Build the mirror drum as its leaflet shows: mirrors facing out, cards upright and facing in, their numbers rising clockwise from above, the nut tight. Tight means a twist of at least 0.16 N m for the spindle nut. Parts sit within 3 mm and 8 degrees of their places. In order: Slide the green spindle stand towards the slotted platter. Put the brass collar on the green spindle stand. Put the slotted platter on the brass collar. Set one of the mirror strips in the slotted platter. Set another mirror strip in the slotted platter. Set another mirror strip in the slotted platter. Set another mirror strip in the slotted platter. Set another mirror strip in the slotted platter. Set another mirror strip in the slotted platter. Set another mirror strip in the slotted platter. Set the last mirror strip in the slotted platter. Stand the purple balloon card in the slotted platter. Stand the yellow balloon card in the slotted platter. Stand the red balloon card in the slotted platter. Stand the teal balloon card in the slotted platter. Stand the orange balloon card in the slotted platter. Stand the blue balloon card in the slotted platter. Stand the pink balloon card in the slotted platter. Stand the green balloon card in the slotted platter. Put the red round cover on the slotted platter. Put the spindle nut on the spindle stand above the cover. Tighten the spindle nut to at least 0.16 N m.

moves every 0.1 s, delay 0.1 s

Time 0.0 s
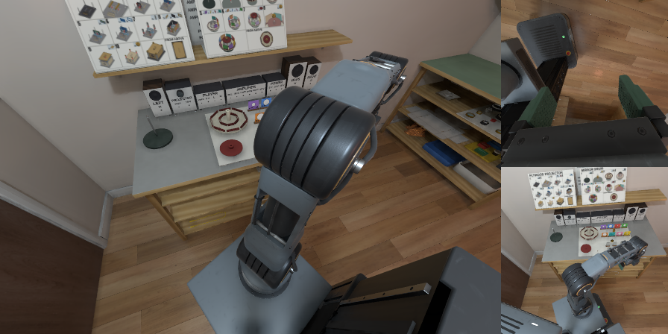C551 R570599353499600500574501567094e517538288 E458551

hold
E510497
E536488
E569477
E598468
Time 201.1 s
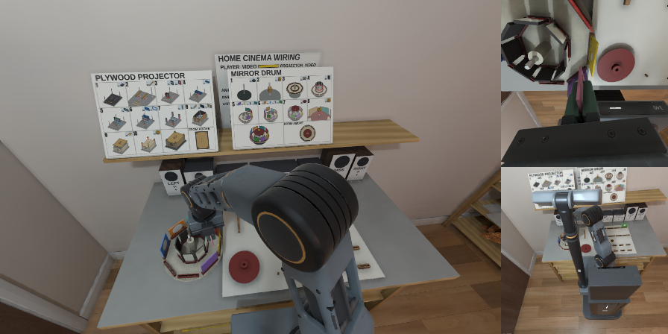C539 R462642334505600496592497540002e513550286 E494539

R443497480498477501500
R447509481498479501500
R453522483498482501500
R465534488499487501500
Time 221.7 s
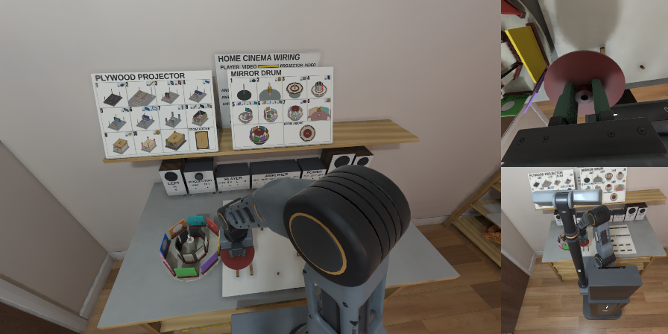C539 R486651330500600500599500511025e526544280 E494539

R451466513
R446474514
R443483514
R443491514
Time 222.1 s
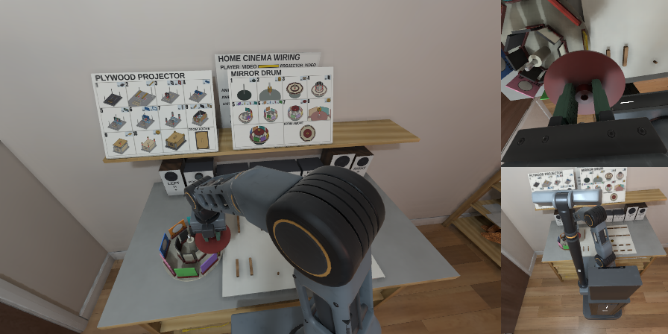C539 R467640335501600500599499511025e521546282 E494539

R452504512
R463514510
R478519506
R490518503
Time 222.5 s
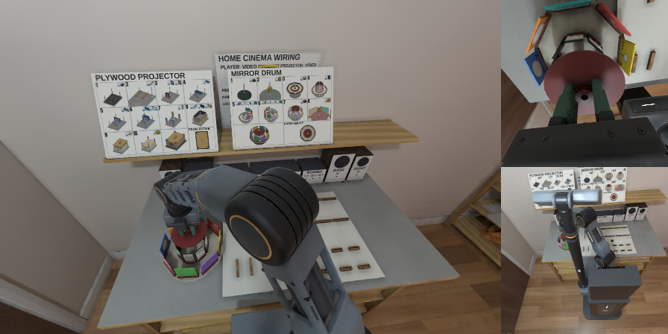C539 R449642339501600500599499511025e508553290 E494539

R498511501
R500504500
hold
R500500500500501500500
hold
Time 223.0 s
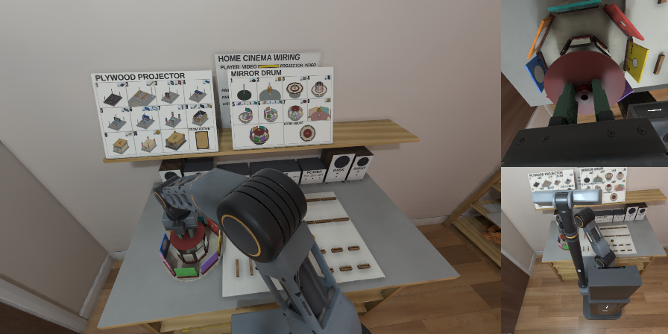C539 R447646340500600500599500511025e505555292 E494539

R501500500500500500500
hold
R500503500
R500507500
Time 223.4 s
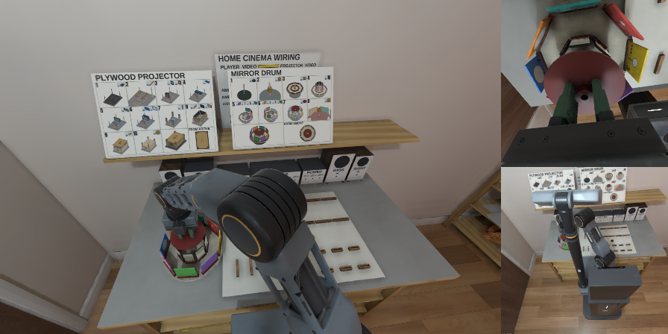C539 R448646340500600500599500510025e505555292 E494539

R500508500
R500506500
hold
hold
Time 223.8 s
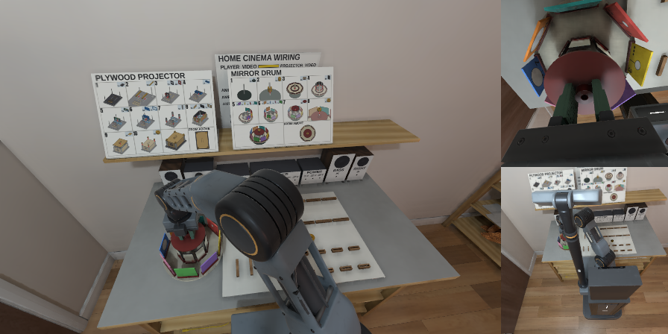C539 R448650340500600500599500510025e504556293 E494539

hold
hold
R500506500
R500512500
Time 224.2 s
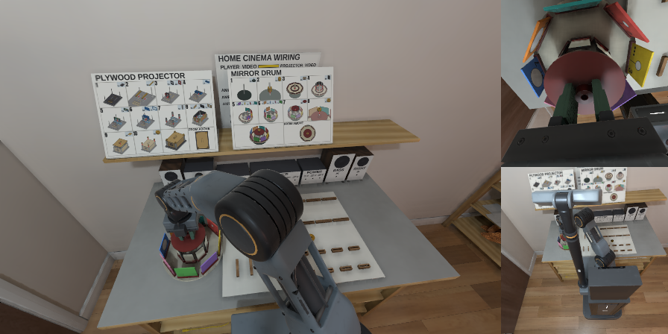C539 R448650340500600500599500510025e503557293 E494539

R500514500
R500513500
R500510499
R500506499
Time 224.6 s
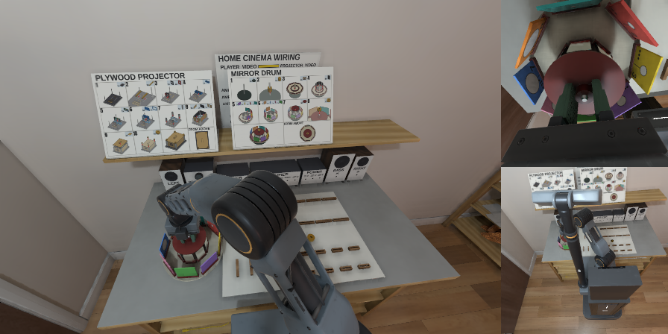C539 R448656340500600500599500510025e502558294 E494539

hold
R500501499
hold
hold
R500500500500500500516
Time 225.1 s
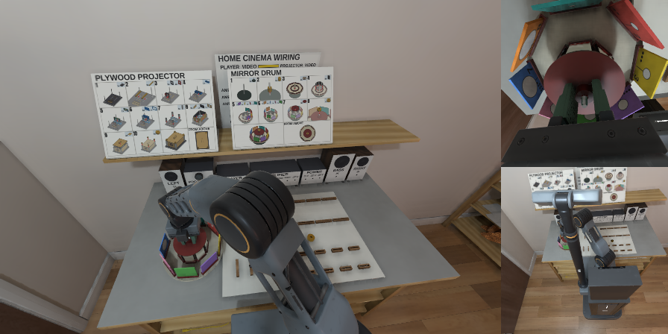C539 R448657340500600500599500510025e501559295 E494539

hold
hold
hold
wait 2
R501498500
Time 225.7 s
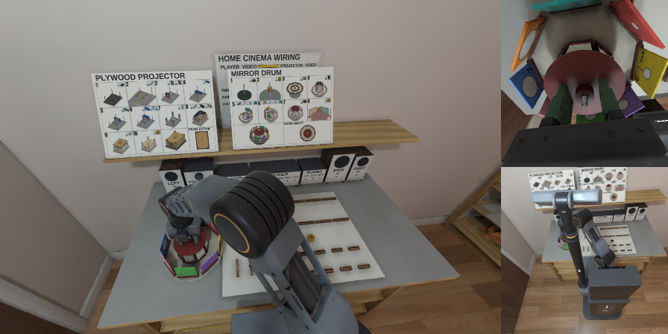C539 R448657340500600500599500510041e501559295 E494539

R502491500
R507483501500500500513
R521478502
R536479504
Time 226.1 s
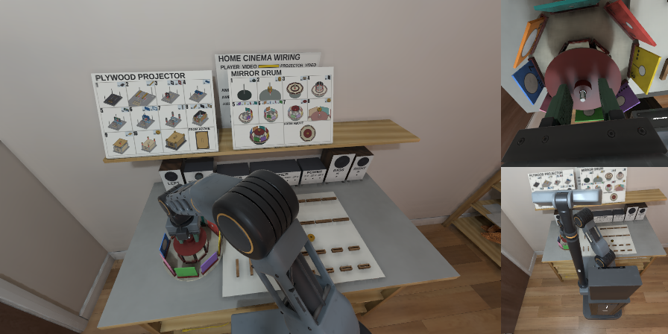C539 R450652340500600500599500510041e506555293 E494539

R550489506
R560499508
R562509508
R561513507
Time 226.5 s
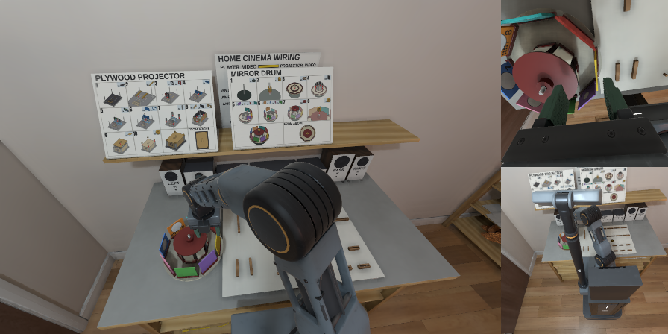C539 R468648342500600500599500510054e515550290 E494539

R561516507
R562518508
R562518508
R561518507
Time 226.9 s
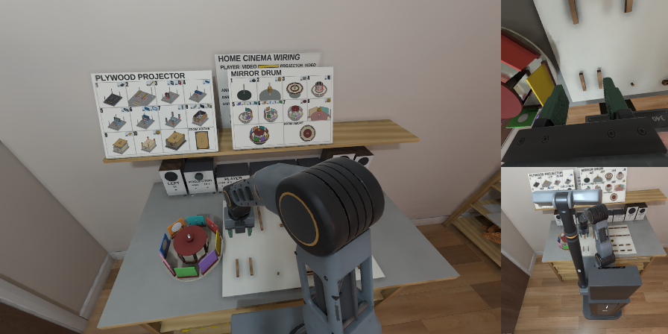C539 R495654345499600500599501510054e525547290 E494539

R562518507
R562518508
R561518508
R562518507
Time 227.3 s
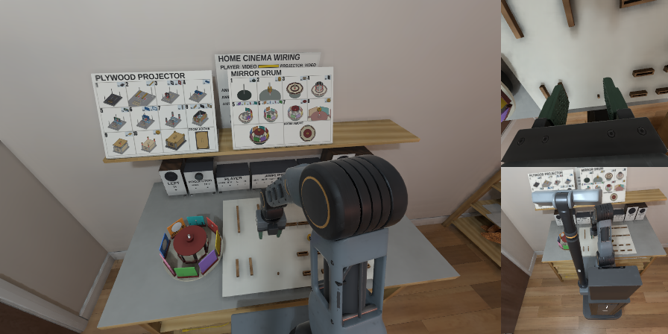C539 R524663349499600500599501510054e535548295 E494539

R561518507
R561518508
R557519508
R550519507
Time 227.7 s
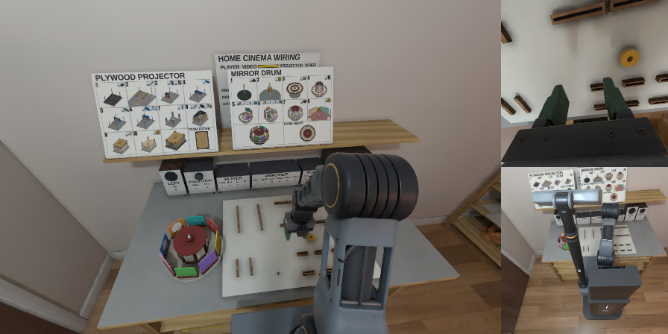C539 R547669351499600500599501510054e543551301 E494539

R534518504
R519516503
R508510502
hold
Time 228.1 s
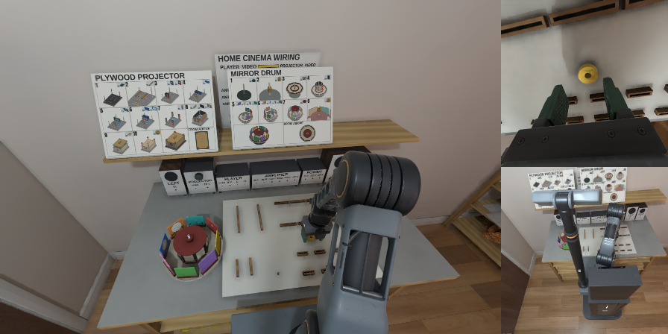C539 R562678353499600500599501510054e551557308 E494539

R500500500500500499500
hold
R500500500
R500501500500500500490
